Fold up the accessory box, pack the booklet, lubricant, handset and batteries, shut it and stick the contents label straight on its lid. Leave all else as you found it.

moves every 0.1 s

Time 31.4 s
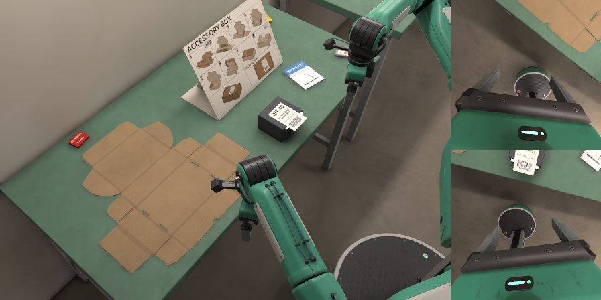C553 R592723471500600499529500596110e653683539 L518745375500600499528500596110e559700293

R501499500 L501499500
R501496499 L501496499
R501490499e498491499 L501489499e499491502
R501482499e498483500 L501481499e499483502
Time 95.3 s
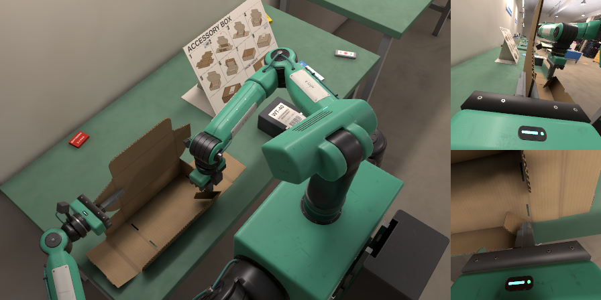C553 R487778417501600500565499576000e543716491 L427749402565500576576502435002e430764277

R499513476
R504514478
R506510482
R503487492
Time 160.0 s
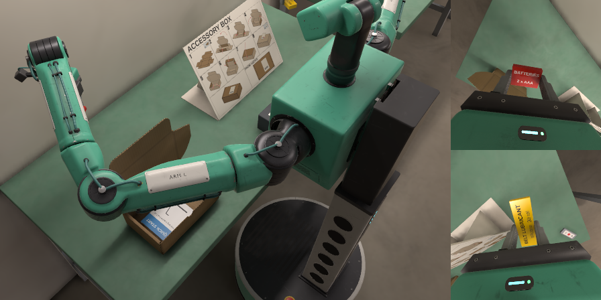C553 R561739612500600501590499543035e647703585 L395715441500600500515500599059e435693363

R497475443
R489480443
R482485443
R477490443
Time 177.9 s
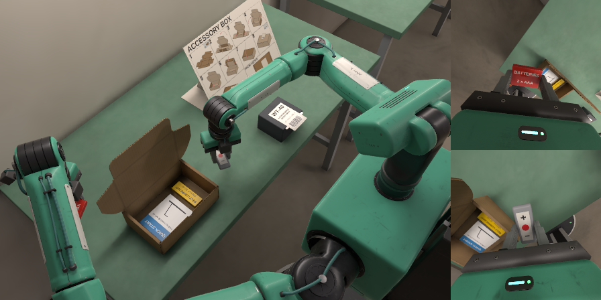C553 R494762436500600500593500538035e565708494 L411715365500600500517500599059e450693288

R455502460500481501500
R455502462500481501500
R454502462500481501500
R453503463500481501500
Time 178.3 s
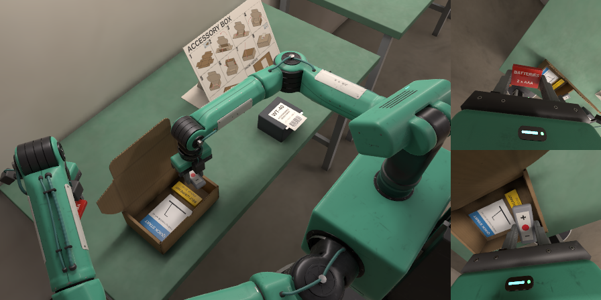C553 R474763419500600500578500562035e546708476 L411715365500600500517500599059e450693288

R456507466500482501500
R471522479500488501500
R487537492500495501500
R497543500
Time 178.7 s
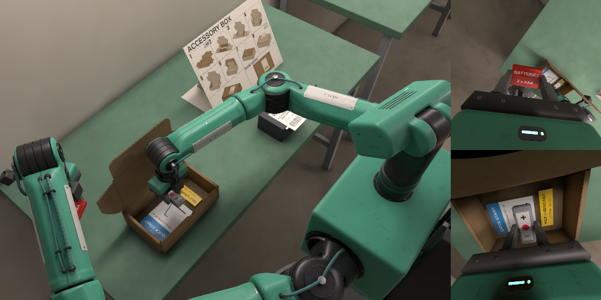C553 R460773408500600500565500576035e537713461 L411716365500600500517500599059e450693288

R500541502500500501500
R502531501 L502499500
R502518501
R502507501
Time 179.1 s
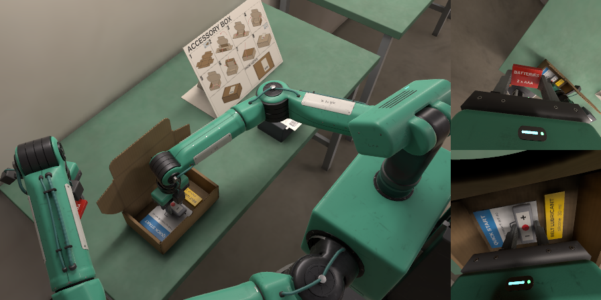C553 R460787408500600500565500576035e537720459 L411716365500600500517500599059e450693288

R501502501
hold
hold
hold
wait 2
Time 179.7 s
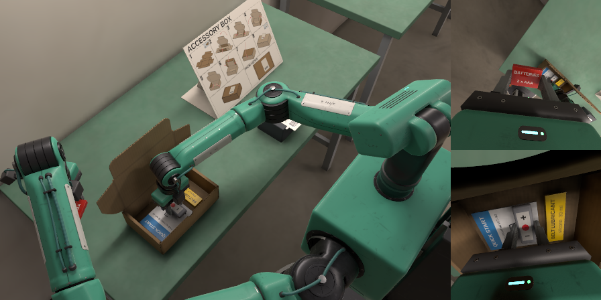C553 R460788409500600500565500576035e537720459 L411716365500600500517500599059e450693288

R503499501
hold
R503499501
hold
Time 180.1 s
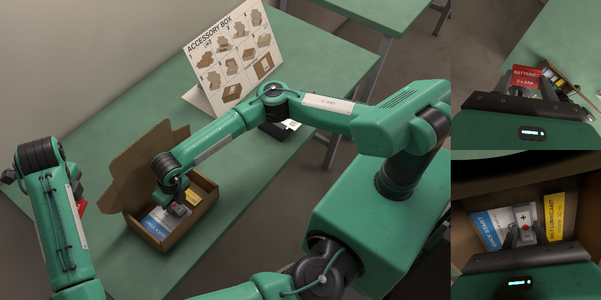C553 R460788409500600500565500576035e537720460 L411716365500600500517500599059e450693288

hold
R501499500500500500512
hold
hold
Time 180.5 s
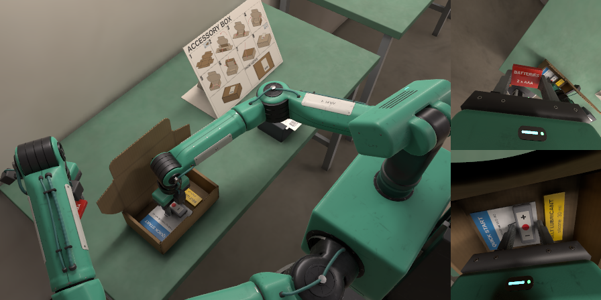C553 R460788409500600500565500576047e537720460 L411716365500600500517500599059e450693288

hold
R501496500
R502478500
R503459501
R509456508
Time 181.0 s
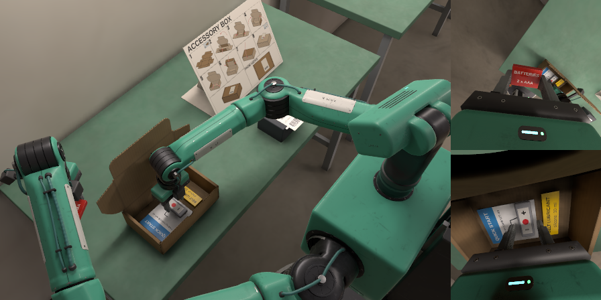C553 R460782409500600500565500576047e537716461 L411716365500600500517500599059e450693288

R517464516
R528478530
R537489542
R542495547
